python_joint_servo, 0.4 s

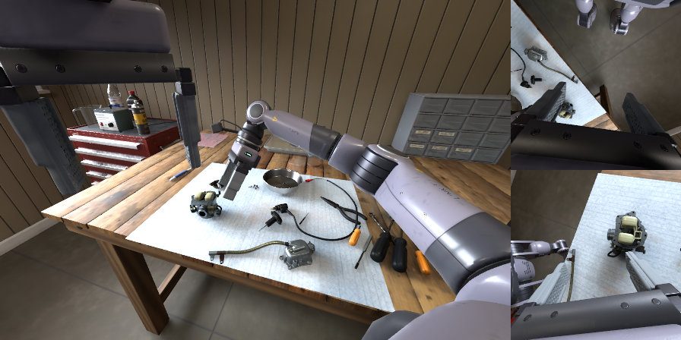R joints 90 34 -74 64 -68 91 -42, 548 -173 126, -7 53 -84, 96 -20 -20, 94. L joints 146 1 -106 72 -33 98 -113, 341 -18 320, 0 0 -100, 0 100 0, 94. Torso joints 369. Camera 139 -43 401, 78 -41 -47, -47 -88 0
right.servo_j([1.566, 0.592, -1.285, 1.111, -1.180, 1.589, -0.730])
right.gripper.move(0.094)
left.servo_j([2.556, 0.019, -1.842, 1.256, -0.572, 1.703, -1.977])
left.gripper.move(0.094)
torso.move(0.369)

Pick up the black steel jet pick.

right.servo_j([1.741, 0.445, -1.489, 1.021, -1.305, 1.549, -0.482])
left.servo_j([2.557, 0.020, -1.842, 1.258, -0.572, 1.700, -1.976])
torso.move(0.370)
